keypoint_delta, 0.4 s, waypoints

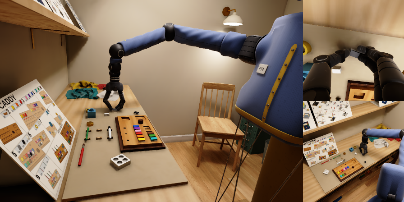R -215 400 1089, 0 100 0, 94 0 34, 21, tips 0 -21 176, 15 19 176, -15 24 178. Base. Camera 1237, 2 30 96, 100 -8 0

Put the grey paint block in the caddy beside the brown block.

R501485499513500504486500494t500505498i500500500m500493498 B500500500
